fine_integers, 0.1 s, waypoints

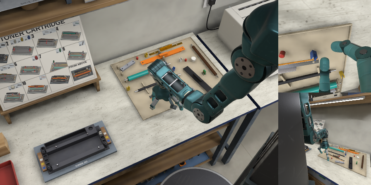R 406 -89 65, 21 12 -97, 85 46 24, 90, tips 0 -116 131, 19 11 153, -19 11 153. Base. Camera 11 634 1252, 34 -49 -80, -81 -59 3
40640,-8912,6453,15371,25766,3195,9013,0,-11600,13133,1891,1092,15268,-1927,1113,15262,0,0,0

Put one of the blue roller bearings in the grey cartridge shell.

42883,-12972,6053,16393,25036,3133,9098,0,-11557,13125,1929,1072,15285,-1963,1133,15284,-2,0,3
